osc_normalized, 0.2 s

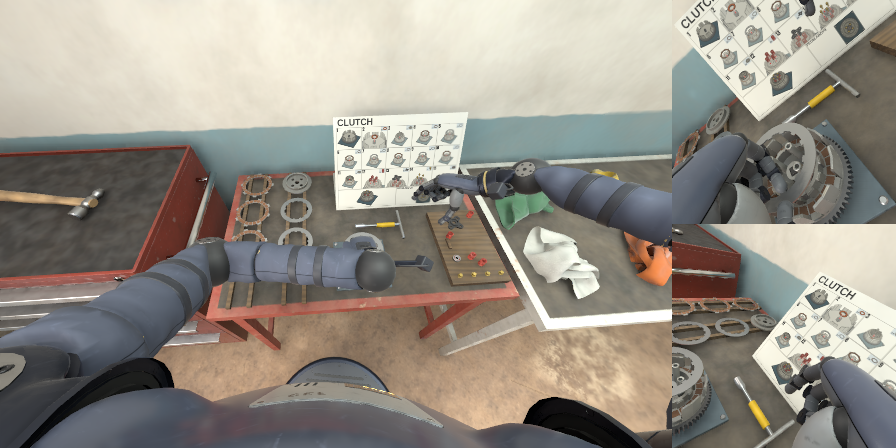R 555 -210 968, -14 34 -93, 72 68 14, 54, tips 15 0 124, 15 94 125, 6 44 74, -10 40 66, -21 39 60. L 409 -45 894, 0 0 -100, -99 -15 0, 2, tips 17 -34 106, 19 -58 109, 7 -43 70, -10 -41 62, -22 -39 56. Base. Camera 123 6 1475, 58 5 -82, 8 -100 0

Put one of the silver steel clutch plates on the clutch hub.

[0.000, 0.000, 0.000, 0.000, 0.000, 0.000, -0.12, 0.000, 0.000, 0.000, 0.000, 0.000, 0.000, 0.000, 0.000, 0.000, 0.000, 0.000, 0.000, 0.000, 0.000, 0.000, 0.007, -0.012, -0.007, 0.000, 0.000, 0.000, 1.00, 0.000, 0.000, 0.000, 0.000, 0.000, 0.000, 0.000, 0.000, 0.000, 0.000, 0.000, 0.000, 0.000, 0.000, 0.000, 0.000, 0.000, 0.000]
